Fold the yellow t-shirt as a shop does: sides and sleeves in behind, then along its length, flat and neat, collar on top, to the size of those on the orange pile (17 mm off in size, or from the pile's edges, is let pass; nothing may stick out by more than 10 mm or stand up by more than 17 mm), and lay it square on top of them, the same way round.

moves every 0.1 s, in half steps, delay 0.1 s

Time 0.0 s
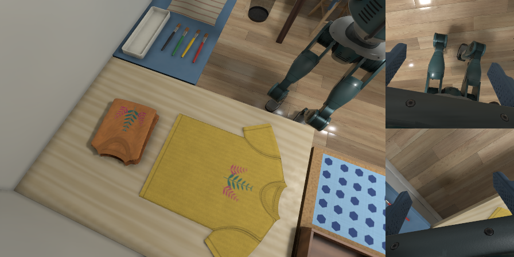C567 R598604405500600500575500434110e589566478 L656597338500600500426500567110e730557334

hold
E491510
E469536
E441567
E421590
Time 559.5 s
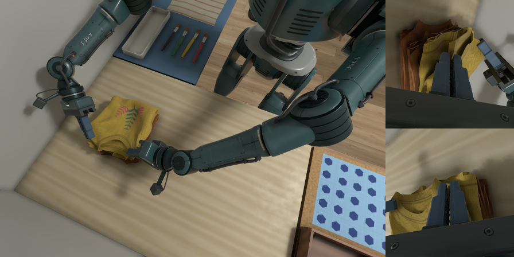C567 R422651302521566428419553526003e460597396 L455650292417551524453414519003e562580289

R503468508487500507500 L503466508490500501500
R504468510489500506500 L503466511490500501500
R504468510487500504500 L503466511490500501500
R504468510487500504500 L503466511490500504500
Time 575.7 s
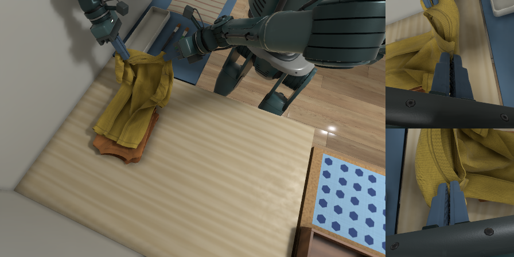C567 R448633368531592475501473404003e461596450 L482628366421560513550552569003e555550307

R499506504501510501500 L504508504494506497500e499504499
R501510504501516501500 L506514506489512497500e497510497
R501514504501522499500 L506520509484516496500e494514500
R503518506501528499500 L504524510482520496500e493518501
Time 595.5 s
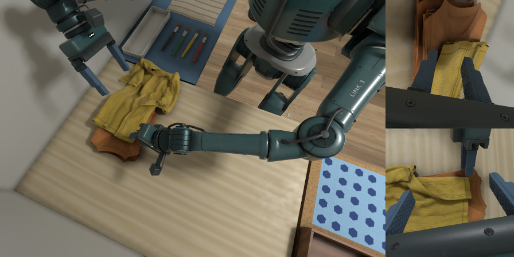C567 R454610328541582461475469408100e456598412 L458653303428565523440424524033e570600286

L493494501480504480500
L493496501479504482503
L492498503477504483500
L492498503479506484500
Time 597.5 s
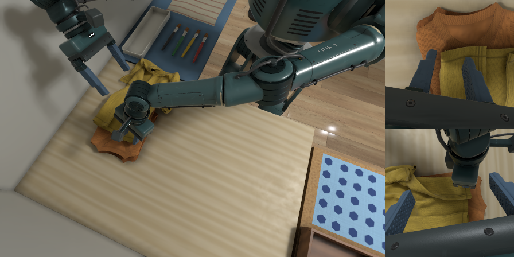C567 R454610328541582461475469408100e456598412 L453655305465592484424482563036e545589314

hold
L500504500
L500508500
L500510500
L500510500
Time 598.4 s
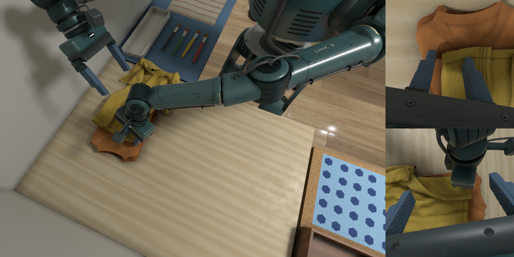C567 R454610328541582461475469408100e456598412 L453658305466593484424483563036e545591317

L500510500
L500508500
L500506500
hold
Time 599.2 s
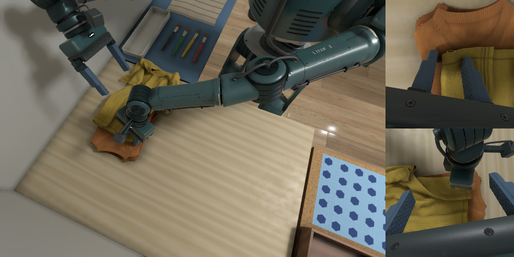C567 R454610328541582461475469408100e456598412 L452660305466593484424483563032e544593318

L500502503500500500496e503516503
Le501512501
L500502500
hold
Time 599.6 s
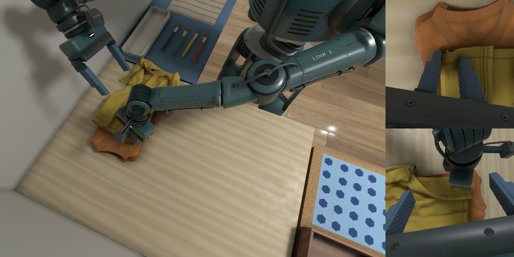C567 R454610328541582461475469408100e456598412 L452660305466592484424483563024e545596319

hold
L500502500500500500496
hold
L500502500
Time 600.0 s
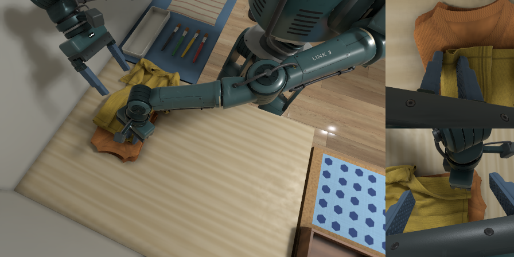C567 R454610328541582461475469408100e456598412 L452660305466592484424483563020e545597319

hold
L500502500500500500496
hold
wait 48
L501504499500500500495
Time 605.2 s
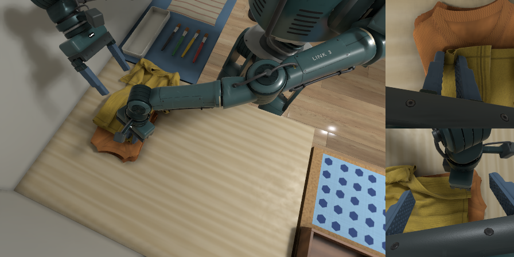C567 R454610328541582461475469408100e456598412 L452660305465592484424482563016e545597319

hold
L501504499
hold
L501504499501500499497
hold
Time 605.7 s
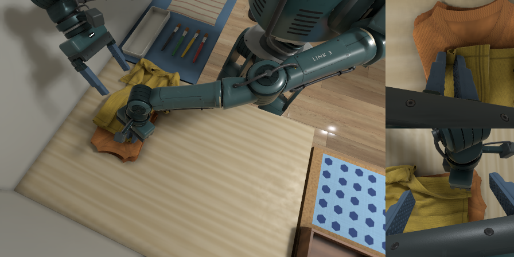C567 R454610328541582461475469408100e456598412 L452660305465592484424482563012e545597318

hold
hold
L501504499499500499495
hold
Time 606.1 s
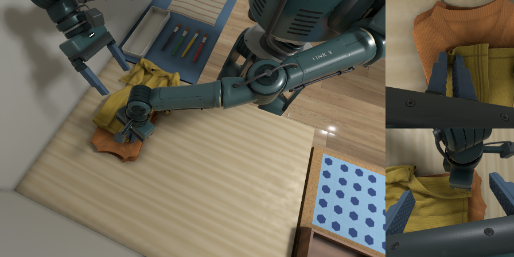C567 R454610328541582461475469408100e456598412 L452660306465592485424482563009e545597319

hold
hold
hold
L501506496500498500490
hold
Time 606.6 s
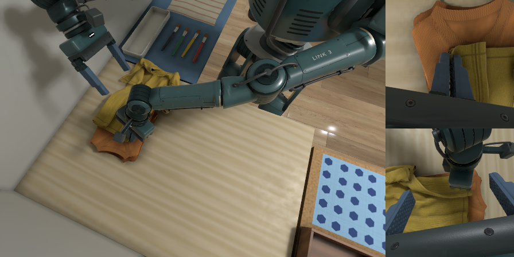C567 R454610328541582461475469408100e456598412 L452660306465592485424482563003e545596319

hold
L501502496
L501498496
L501494493501500501500
L501488493504498504500
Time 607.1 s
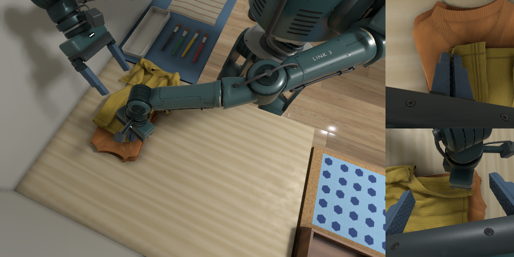C567 R454610328541582461475469408100e456598412 L452660305465592484424482562003e545596318

L503486492508496509500
L503488494511496509500
L501492496510496507500
hold
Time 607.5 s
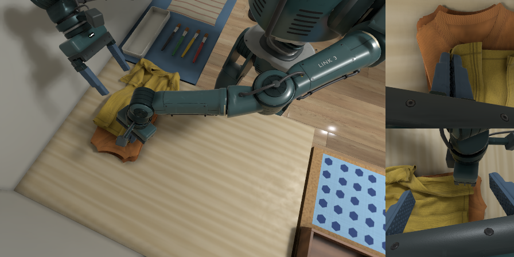C567 R454610328541582461475469408100e456598412 L453658304461591488424475560003e548596311

L499500499501500501500
hold
hold
hold
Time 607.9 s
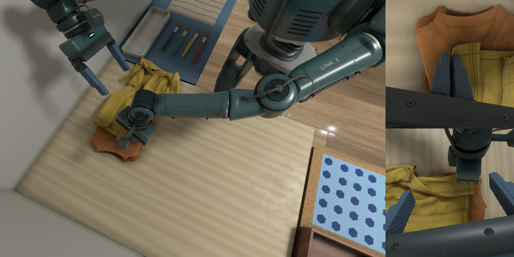C567 R454610328541582461475469408100e456598412 L452657304460591490424472558003e549597310

L501500499503498503500
L503500494506498503500
L504500490508496506500
L504500487511494509500
L504502487514494511500
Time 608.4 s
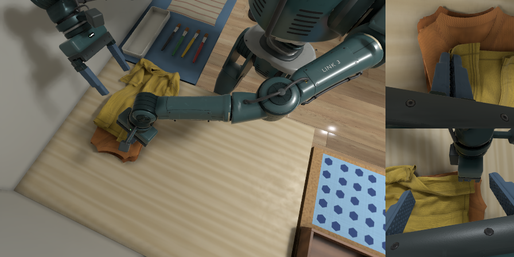C567 R454610328541582461475469408100e456598412 L453657303458590493423469556003e551597307

L504500487516494510500
L504500487514494509500
L504500487511494509500
L506500489513494510500
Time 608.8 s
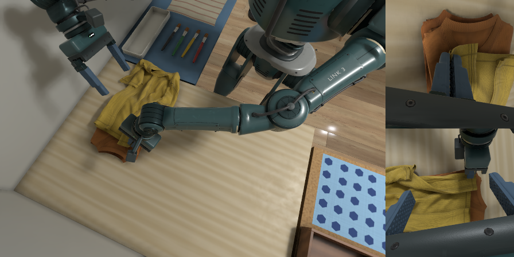C567 R454610328541582461475469408100e456598412 L454657300452587500424458549003e555600301

L504500487514494511500
L504502487513494510500
L506504489513494510500
L506504489511494511500
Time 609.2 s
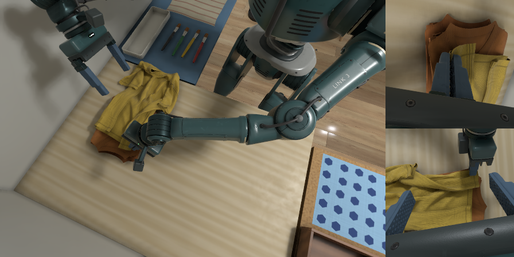C567 R454610328541582461475469408100e456598412 L455657297445583506425448541003e560602297

L504504487511494511500
L503504489513494510500
L503504492510494507500
L503502494506496506500
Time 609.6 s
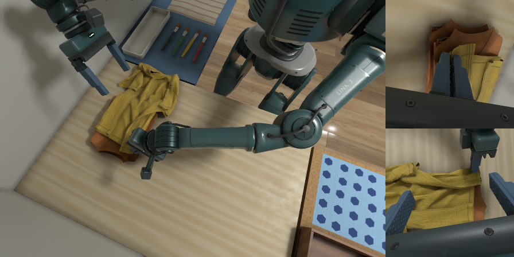C567 R454610328541582461475469408100e456598412 L456658295439578510428439533003e564606294

L501502496504498504500
hold
hold
hold
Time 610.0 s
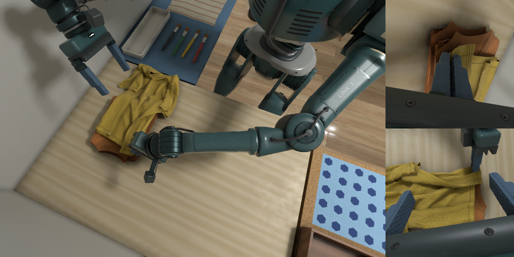C567 R454610328541582461475469408100e456598412 L456658294436576512429436529003e566607293

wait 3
R496502499501506499497
R492506497501514499500
R486510494504522499496
R482514493506528497491
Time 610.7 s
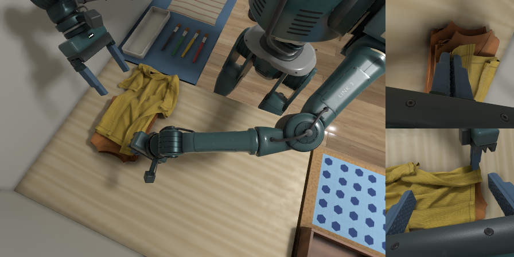C567 R453610327540582460470470409097e456599412 L456658294436576512429436530003e566607293

R480516491507530496500
R480518491506530497496
R480518491507532499500
R480518491506532497495
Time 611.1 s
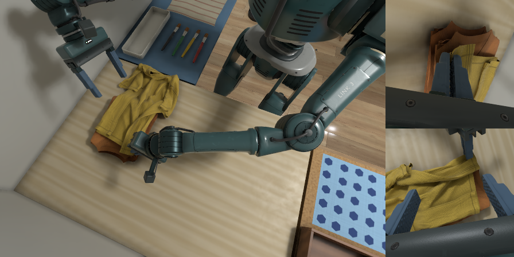C567 R449614326533583456451475417084e456599413 L456658294436576512429436530003e566607293

R480518491506530497500
R479520493506530497496
R479520493506530497500
R479522493506530497496
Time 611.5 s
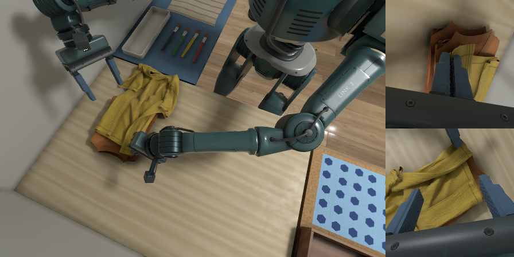C567 R445617324525585453435479427076e456600414 L456658294436576512429436530003e566607293

R482524493507530496500
R482524493507530496495
R480522491506532497500
R480522491504532496495
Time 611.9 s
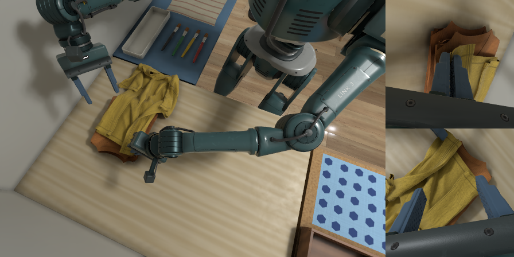C567 R440622322516587453418485445066e457601414 L456658294436576512429436530003e566607293

R480524491501530493500
R480524491501530493495
R480524491501530493500
R480526491501530493495
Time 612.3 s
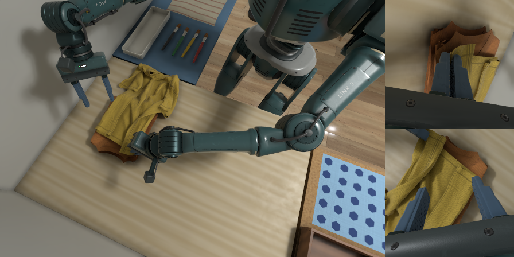C567 R436627321509587452407491465056e457603413 L456658294436576512429436530003e566607293

R479528493500530494500
R482530493500530494495
R482530493501530493500
R480532491501530493495
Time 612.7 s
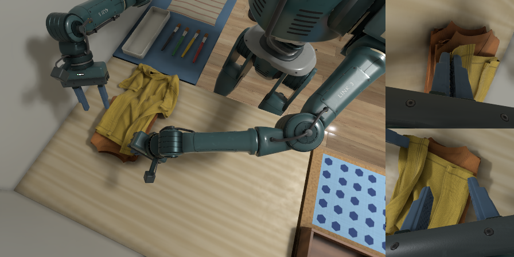C567 R432633319503587452401496487046e458605413 L456658294436576512429436530003e566607293

R480536491501532493500
R480538494501532493497
R483542494500530492500
R483546494499528493500
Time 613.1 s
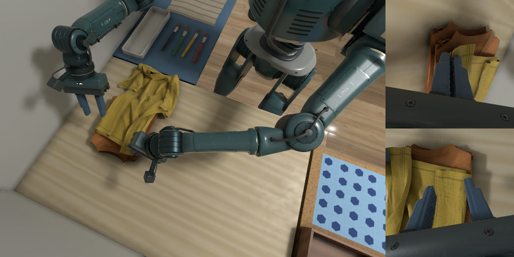C567 R428640317498588453400501507038e459607411 L456658294436576512429436530003e566607293

R484548496499526496500
R484542496500522497497
R490534496500516497500
R494524497499510499500
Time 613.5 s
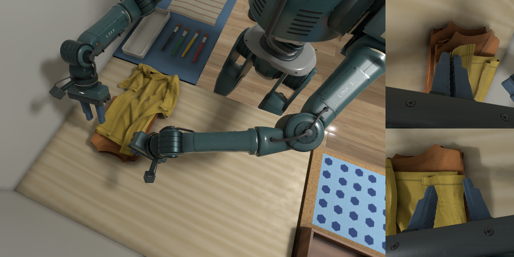C567 R424651316492588454404506529035e461611409 L456658294436576512429436530003e566607293

R497512500
R499502501500502500500
hold
hold
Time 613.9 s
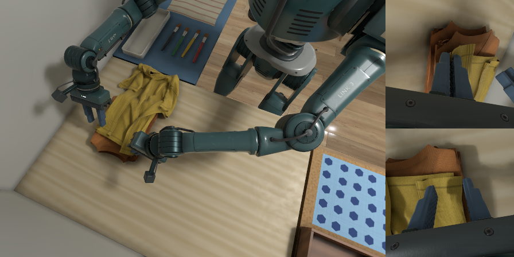C567 R424654316490588454406507534035e462612409 L456658294436576512429436530003e566607293

R500500500
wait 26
R500504497
R499508496
R499510496
R499510496
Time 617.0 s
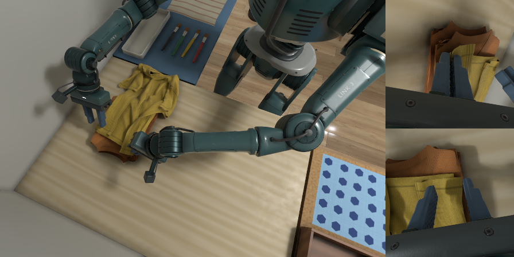C567 R423655315490588454406507534035e462612408 L456658294436576512429436530003e566607293

R500510497
R501510499
R500512500
R500512500
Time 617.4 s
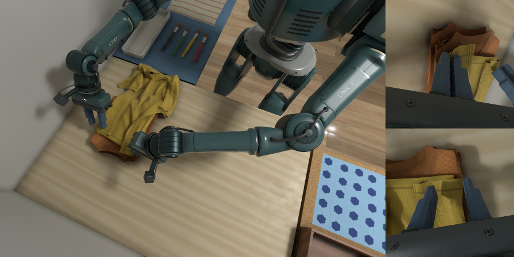C567 R423657315490588454406507533035e462613408 L456658294436576512429436530003e566607293

R500510500
R500510500
R500510500
R500508500
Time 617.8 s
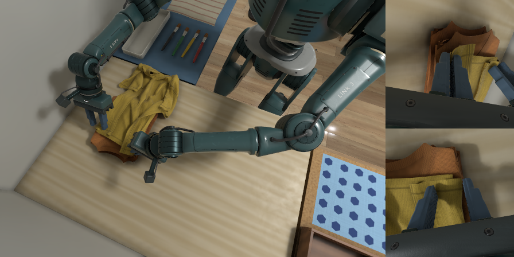C567 R423659315490588454406507533035e463614408 L456658294436576512429436530003e566607293

R500504500
hold
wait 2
R501502499500500500496
R503502497500500500492
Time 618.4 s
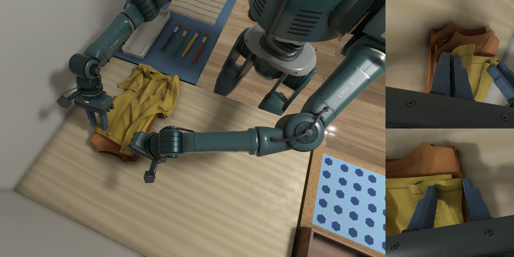C567 R423660315490588454406507533035e463614407 L456658294436576512429436530003e566607293

R504500499
R504502499500500500496
R504502499
R503502497500500500496
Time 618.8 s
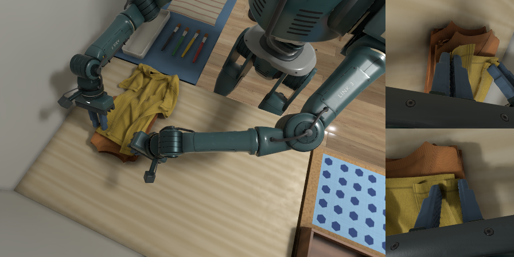C567 R424660315490588454406507533024e463614408 L456658294436576512429436530003e566607293

R503502497
R501502499
hold
R501502499500500500496
